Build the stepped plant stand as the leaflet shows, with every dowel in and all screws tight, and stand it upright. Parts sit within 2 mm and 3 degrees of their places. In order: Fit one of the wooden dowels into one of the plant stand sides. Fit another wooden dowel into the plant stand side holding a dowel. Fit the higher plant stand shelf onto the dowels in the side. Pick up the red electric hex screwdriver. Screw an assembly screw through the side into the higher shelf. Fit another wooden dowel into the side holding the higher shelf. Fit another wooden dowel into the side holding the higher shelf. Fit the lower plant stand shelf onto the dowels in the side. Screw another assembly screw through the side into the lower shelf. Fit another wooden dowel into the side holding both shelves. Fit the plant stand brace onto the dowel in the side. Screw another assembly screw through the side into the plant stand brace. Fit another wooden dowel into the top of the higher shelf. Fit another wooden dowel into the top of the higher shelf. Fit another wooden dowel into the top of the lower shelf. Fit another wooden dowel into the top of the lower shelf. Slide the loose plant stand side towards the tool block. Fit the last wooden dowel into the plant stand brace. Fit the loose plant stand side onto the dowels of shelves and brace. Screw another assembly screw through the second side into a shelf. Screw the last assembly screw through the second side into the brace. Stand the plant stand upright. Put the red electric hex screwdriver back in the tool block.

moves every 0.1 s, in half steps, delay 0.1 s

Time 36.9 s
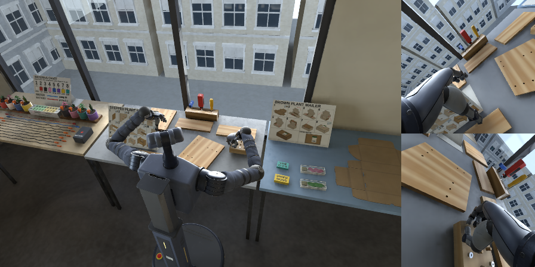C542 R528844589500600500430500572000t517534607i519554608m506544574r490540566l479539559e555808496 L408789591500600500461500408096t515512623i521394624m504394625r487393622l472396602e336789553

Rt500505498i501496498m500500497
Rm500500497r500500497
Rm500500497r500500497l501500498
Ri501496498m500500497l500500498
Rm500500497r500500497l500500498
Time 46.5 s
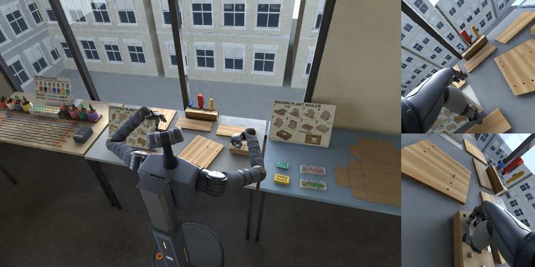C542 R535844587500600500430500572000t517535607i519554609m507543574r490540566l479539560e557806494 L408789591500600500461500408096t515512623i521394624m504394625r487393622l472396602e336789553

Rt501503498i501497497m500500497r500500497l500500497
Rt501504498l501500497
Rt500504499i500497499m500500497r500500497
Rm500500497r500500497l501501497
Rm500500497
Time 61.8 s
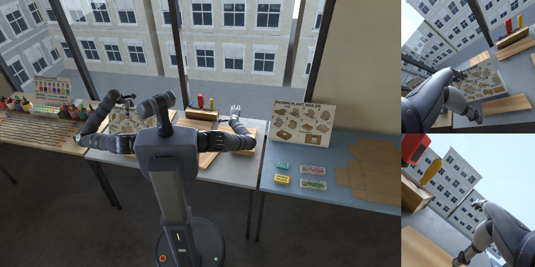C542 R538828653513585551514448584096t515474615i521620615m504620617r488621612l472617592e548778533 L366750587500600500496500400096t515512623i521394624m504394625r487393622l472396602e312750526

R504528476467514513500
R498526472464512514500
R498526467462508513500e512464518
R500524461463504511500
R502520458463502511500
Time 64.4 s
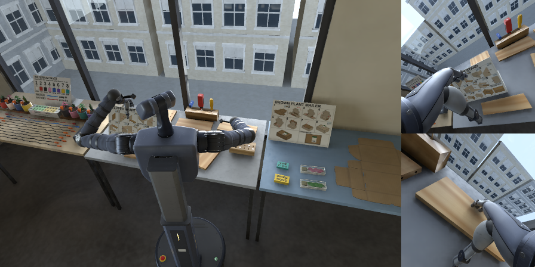C542 R538851637501600503527497596096t515476617i521619617m503625615r488618615l472616593e547773539 L366750586500600500496500400096t515512623i521394624m504394625r487393622l472396602e312750526

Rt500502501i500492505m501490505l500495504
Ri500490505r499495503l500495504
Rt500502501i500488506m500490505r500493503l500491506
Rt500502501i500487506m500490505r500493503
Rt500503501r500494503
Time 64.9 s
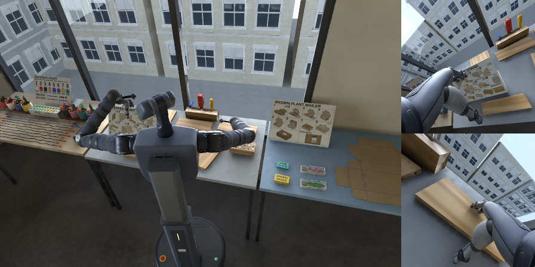C542 R538850637501600504527496596096t515479618i521616620m503622618r488613618l472605602e547773539 L366750586500600500496500400096t515512623i521394624m504394625r487393622l472396602e312750526

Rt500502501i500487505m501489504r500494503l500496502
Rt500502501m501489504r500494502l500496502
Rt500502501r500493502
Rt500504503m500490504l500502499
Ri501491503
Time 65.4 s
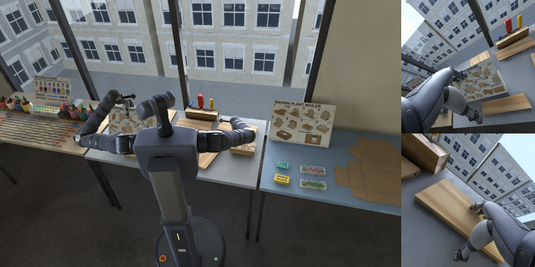C542 R538850638501600505527495596096t515483620i520611622m504619620r488609620l472599605e547773539 L366750586500600500496500400096t515512623i521394624m504394625r487393622l472396602e312750526

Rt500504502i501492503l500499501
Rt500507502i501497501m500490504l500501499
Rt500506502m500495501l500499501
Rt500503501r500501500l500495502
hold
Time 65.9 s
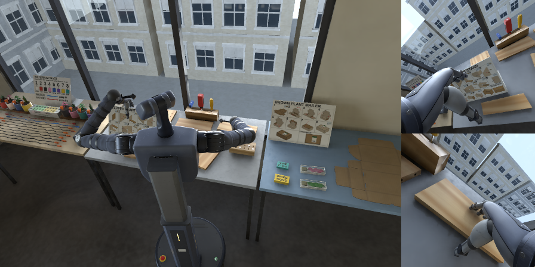C542 R538850637501600505527495596096t515491624i521612622m504619620r488609620l472598606e547773539 L366750586500600500496500400096t515512623i521394624m504394625r487393622l472396602e312750526

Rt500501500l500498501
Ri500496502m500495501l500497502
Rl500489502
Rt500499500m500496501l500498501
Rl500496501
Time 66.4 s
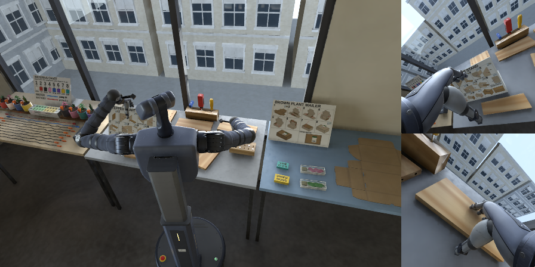C542 R538850637501600504527495596096t515492624i521613621m504619619r488610620l472588609e547773539 L366750586500600500496500400096t515512623i521394624m504394625r487393622l472396602e312750526

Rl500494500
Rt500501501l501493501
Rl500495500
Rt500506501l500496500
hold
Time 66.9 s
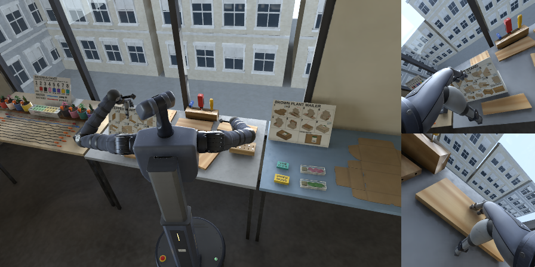C542 R538850637501600504527495596096t515492624i521613621m504619619r488611620l472582609e547773539 L366750586500600500496500400096t515512623i521394624m504394625r487393622l472396602e312750526

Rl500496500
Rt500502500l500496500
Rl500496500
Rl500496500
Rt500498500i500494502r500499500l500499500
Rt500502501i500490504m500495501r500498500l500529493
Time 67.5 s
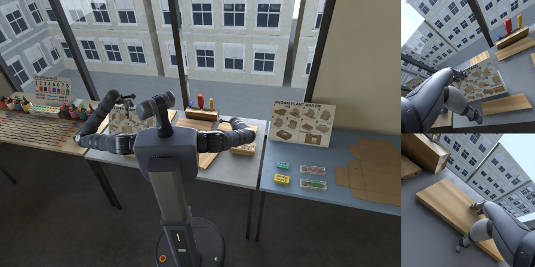C542 R538850637501600504527495596096t515496624i521613621m504619619r488611620l472575609e547773539 L366750586500600500496500400096t515512623i521394624m504394625r487393622l472396602e312750526

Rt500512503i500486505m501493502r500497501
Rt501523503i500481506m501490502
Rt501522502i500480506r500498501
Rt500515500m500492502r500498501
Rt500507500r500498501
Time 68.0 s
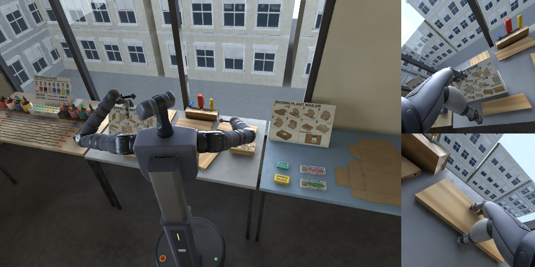C542 R538850638501600505527495596082t516515628i520610623m504614619r488608620l472604603e547773539 L366750586500600500496500400096t515512623i521394624m504394625r487393622l472396602e312750526

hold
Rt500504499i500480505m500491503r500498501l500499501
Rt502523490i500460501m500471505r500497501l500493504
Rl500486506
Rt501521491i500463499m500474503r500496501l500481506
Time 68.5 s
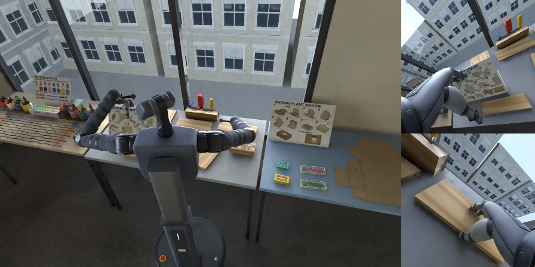C542 R538849638501600506527494596062t516524626i520599625m504603623r488606622l472600605e548772539 L366750586500600500496500400096t515512623i521394624m504394625r487393622l472396602e312750526

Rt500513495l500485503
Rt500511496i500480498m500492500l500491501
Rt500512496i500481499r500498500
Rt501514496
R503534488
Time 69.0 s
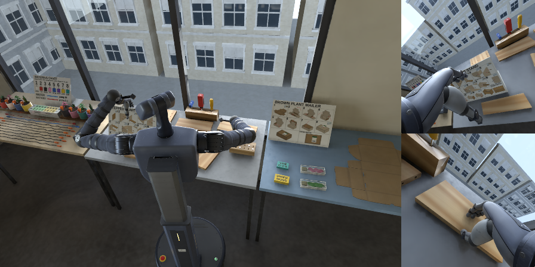C542 R538848638500600505527495596039t517530623i520582625m504586624r488602622l472582609e548772539 L365750586500600500496500400096t515512623i521394624m504394625r487393622l472396602e312750526

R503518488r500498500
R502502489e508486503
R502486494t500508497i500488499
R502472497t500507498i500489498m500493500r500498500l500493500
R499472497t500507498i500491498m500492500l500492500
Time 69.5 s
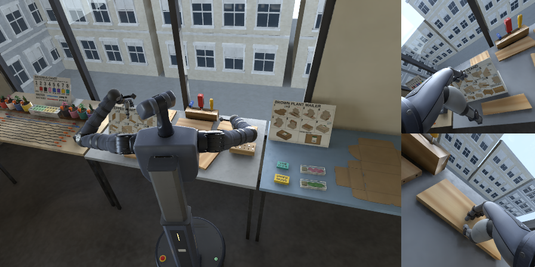C542 R538846636500600501527499596016t517543619i520567624m504582624r488600622l472582609e551769538 L366750587500600500496500400096t515512623i521394624m504394625r487393622l472396602e312750526

Rt498483506i501504502m500500501r500501499l500498500
Rt498486506i501502502m500496501r500497499l500496500
Ri501502502m500496500l500495500
Rt499498501i500496500m500495500r500495500l501495500
Rt500502500i500496500m500495500r500494500l501495500
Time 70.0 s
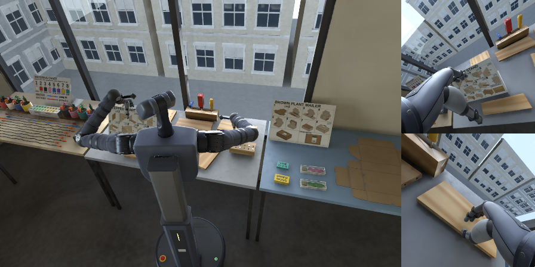C542 R538844636500600500527500596022t515533624i521565625m504575625r488597621l472573609e551769538 L366750587500600500496500400096t515512623i521394624m504394625r487393622l472396602e312750526

Ri500496500m500496500r500494500l500495500
Rt500502500i500496500m500495500r500495500l500495500
R501500506500502500500t500488500i500510500m500501500r500483500l500505500 L500500500
R506498519500506500500t500480500i500519500m500510500r500490500l500514500
R509496533500508500500t500473500i500527500m500519500r500502500l500523499
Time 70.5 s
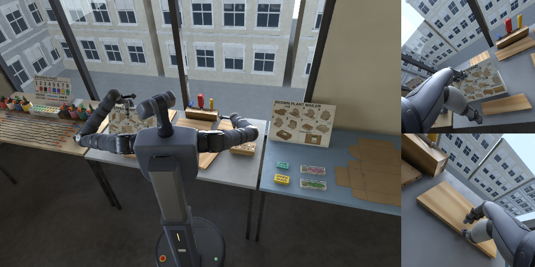C542 R538844637500600500529500596022t515530624i521565625m504570625r488582622l472570610e550769540 L366750587500600500496500400096t515512623i521394624m504394625r487393622l472396602e312750526

R508496537500510500500t500472500i500527500m500525500r500517500l500521498
R508498537500510500500t500472499i500525500m500527500r500523500l500520495
R511498537500510500500t500473495i500526495m500527496r500522497l500521490
R510500531500508500500t500477492i500524489m500525491r500522493l500522486
R506500519t500483491i500517490
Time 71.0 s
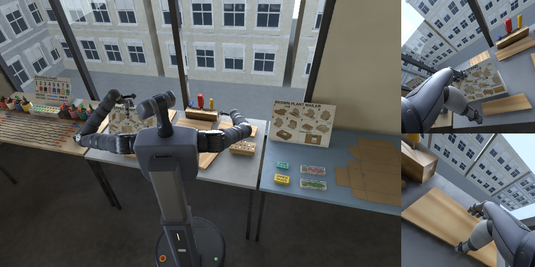C542 R541843647499600499537501593096t515487622i521607624m504607624r488606620l472604603e539768548 L366750587500600500496500400096t515512623i521394624m504394625r487393622l472396602e312750526

R501500506501502498500i500509493r500512494
Rt499495497m500503498l500504497
R501500498t500498499
hold
Rt500498499i500502499m500502499r500502498l499503497
